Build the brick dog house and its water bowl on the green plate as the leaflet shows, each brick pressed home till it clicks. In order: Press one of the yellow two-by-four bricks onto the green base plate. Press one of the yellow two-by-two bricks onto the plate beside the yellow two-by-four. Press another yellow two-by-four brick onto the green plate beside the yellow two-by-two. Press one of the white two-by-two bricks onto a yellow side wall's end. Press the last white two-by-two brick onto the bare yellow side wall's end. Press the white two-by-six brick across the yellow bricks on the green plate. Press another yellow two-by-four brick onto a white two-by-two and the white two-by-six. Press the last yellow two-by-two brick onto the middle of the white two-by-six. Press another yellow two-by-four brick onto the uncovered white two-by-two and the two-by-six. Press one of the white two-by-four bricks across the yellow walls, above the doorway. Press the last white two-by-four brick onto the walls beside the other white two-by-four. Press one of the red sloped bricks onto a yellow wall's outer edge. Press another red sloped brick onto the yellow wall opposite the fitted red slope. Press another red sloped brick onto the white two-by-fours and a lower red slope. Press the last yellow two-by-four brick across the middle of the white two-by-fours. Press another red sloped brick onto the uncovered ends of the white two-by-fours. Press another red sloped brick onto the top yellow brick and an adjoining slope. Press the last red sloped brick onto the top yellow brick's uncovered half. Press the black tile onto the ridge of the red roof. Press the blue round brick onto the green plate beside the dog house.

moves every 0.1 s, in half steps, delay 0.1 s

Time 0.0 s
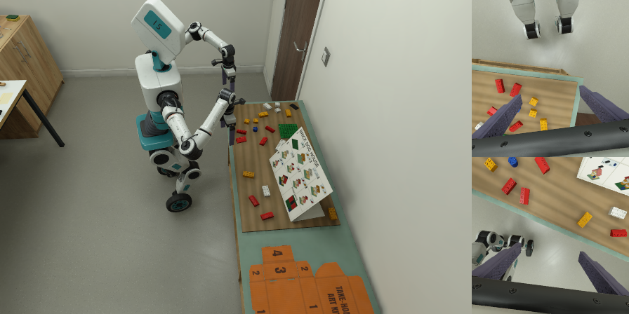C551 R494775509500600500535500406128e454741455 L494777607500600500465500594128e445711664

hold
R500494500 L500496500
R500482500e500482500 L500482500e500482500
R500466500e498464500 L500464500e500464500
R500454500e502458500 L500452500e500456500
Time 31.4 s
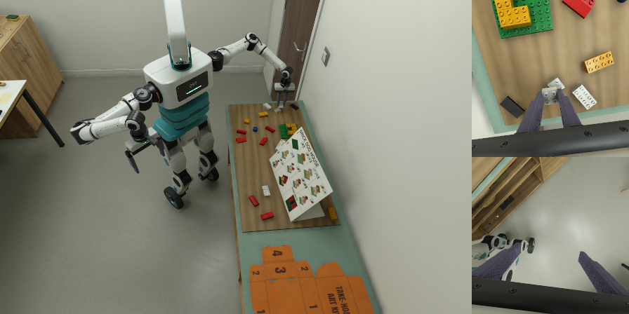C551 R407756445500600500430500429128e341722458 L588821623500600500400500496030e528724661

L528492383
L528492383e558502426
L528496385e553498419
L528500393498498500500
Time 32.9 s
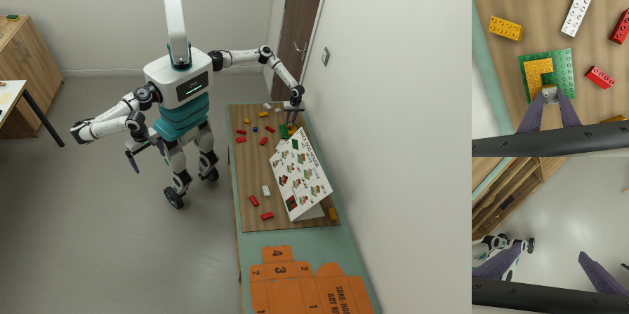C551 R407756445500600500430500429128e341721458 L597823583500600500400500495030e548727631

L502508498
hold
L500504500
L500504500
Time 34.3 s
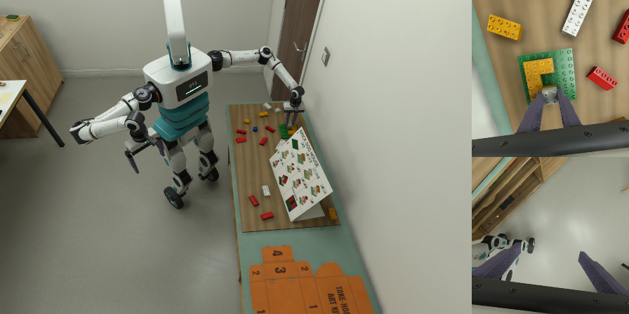C551 R407756445500600500430500429128e341721458 L598825583500600500400500495030e548728630

hold
hold
hold
hold
L500494500
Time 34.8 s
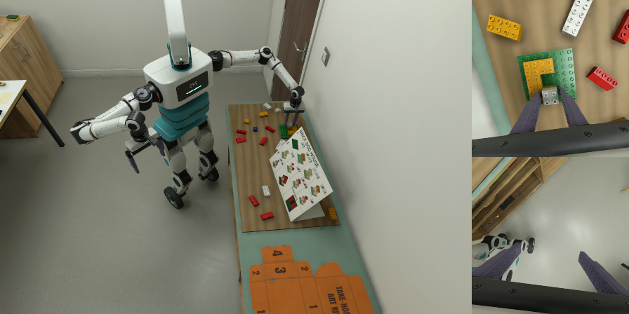C551 R407756445500600500430500429128e341722458 L598826583500600500400500495043e548728631

L500472502
L499450506500498500506
L490444531500490500500
L478452559500482500500
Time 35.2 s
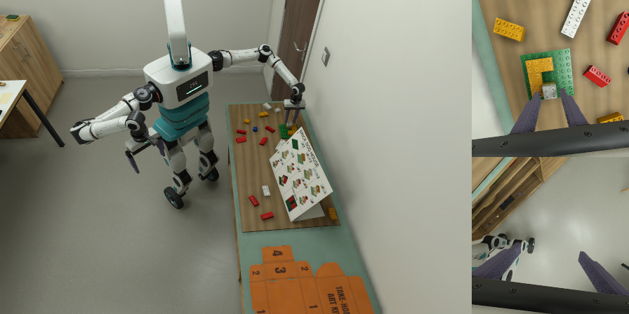C551 R407756445500600500430500429128e341721458 L597817586500600500400500491043e546725636

L469484579500474500500
L467516591502470500500
L467530593502468502500
L467530593500468502500
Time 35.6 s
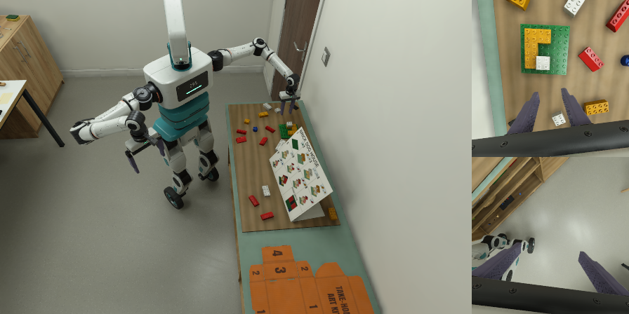C551 R407756445500600500430500429128e341721458 L591816602500600500404500473049e539725648

L467532593500468500500
L468534585500470500500
L478532559500480500500
L487526532500490500500
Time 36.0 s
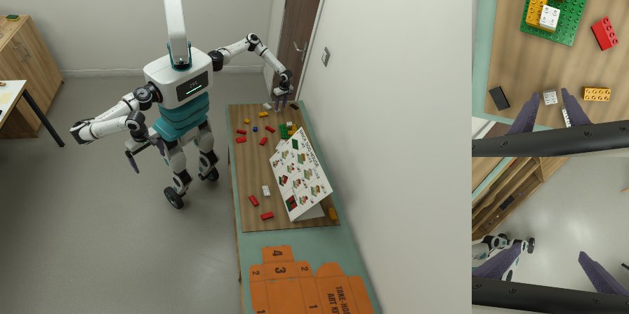C551 R407756445500600500430500429128e341721458 L584824622500600500413500451049e528724661

L495516513
L499506504502498500500
hold
L500500498500500500500
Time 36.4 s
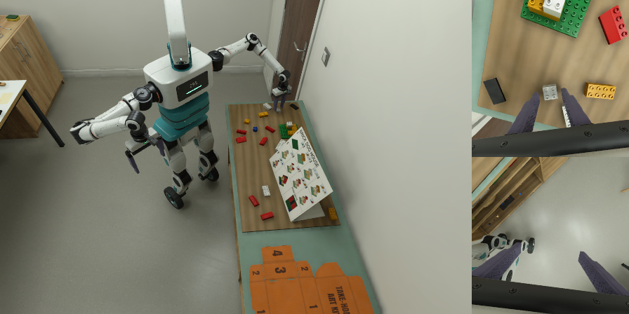C551 R407756445500600500430500429128e341721458 L583827624500600500414500449049e528724661

hold
L500512500
L502522500
L502524500
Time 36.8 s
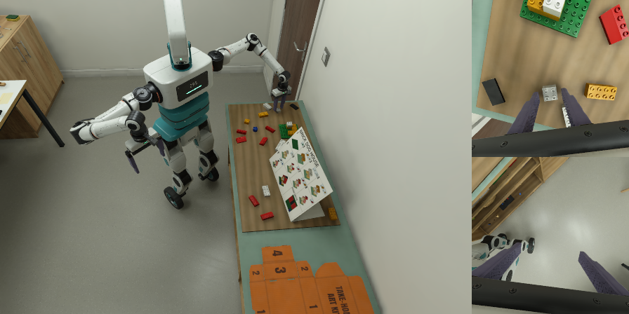C551 R407756445500600500430500429128e341721458 L583829624500600500414500449049e529724660

L500518500500502500460
L498512500500502500460
L500506500500500500460
hold
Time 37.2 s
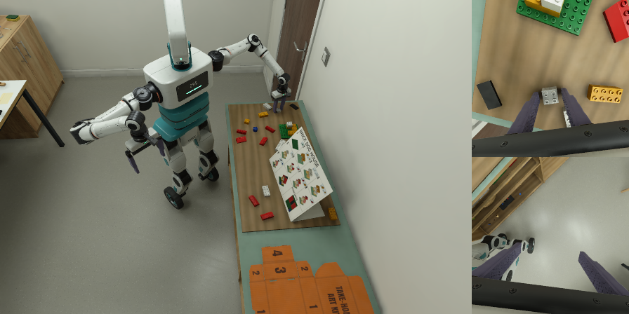C551 R407756445500600500430500429128e341721458 L583832624500600500414500450037e530725659

L500500500500500500463
hold
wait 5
L502470490
L508442473500504500500
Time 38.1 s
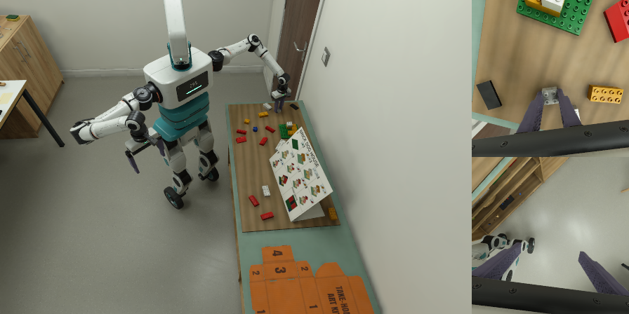C551 R407756445500600500430500429128e341721458 L583831624500600501414500450030e529724660

L517442436500516500500
L529458400500526500500
L535474381500530502500
Re500502500 L535480377500530500500e562500417
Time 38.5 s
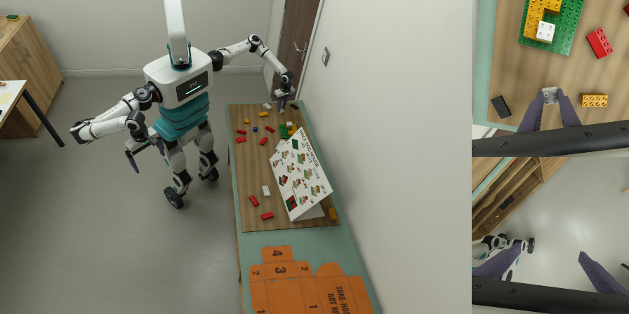C551 R407756445500600500430500429128e341721458 L587821611500600500409500459030e533725655

L534482376500530498500e557494412
L535482379500530498500e553496403
L533496380500530500500
L531510390498528500500
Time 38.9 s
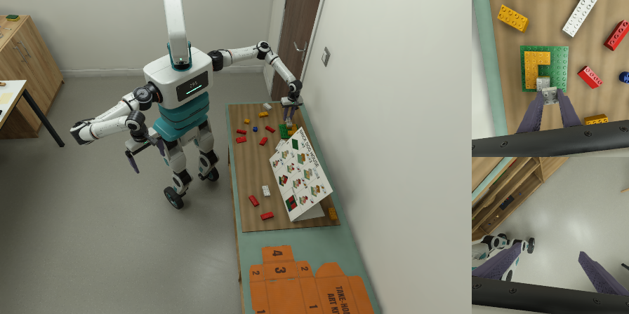C551 R407756445500600500430500429128e341722458 L594816583500600501402500482030e546725635

L518528430498516500500
L508538471
L503530495
L500516500
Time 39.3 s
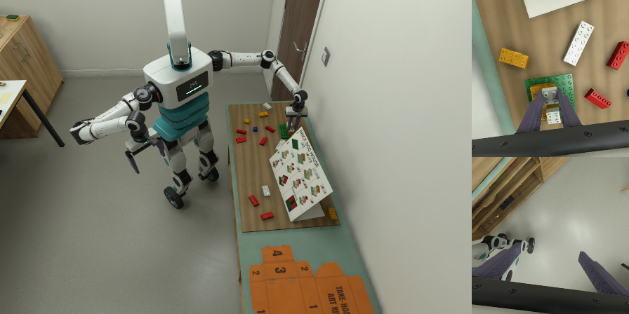C551 R407756445500600500430500429128e341721458 L599821567499600500400499494030e551728619

hold
L500502502
hold
hold
